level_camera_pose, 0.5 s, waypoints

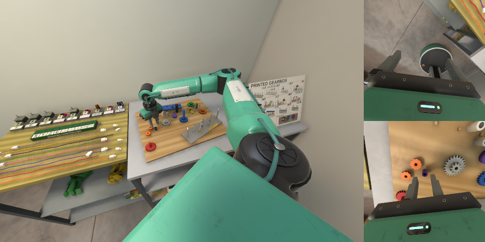R -161 513 505, 1 100 -1, 72 0 69, 30. L -552 316 38, 0 100 0, 70 0 72, 110. Base. Head -46 44. Camera 583, 0 70 72, 100 0 0
R460628376501600499572500569030 L362579259500600500570500572110 B500500500 E500500

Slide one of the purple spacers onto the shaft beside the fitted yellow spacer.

R460637377500600499572501569030
